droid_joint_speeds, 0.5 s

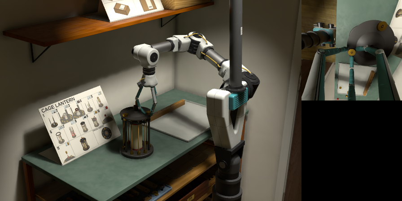R joints 115 18 -94 99 -70 90 -76, 428 62 234, 0 1 -100, 91 -41 0, 31, tips 0 -22 199, 19 11 200, -19 11 200. Torso joints 299. Base. Camera -777 1592 1108, 57 -73 -38, -79 -61 0

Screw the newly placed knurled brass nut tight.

[-0.15, -0.01, 0.18, -0.02, -0.12, 0.15, -2.07, 0.82, 0.000, 0.000, 0.000, 0.000, 0.000, 0.000, 0.000, 0.000, 0.000, 0.001, 0.000, 0.000, 0.000]
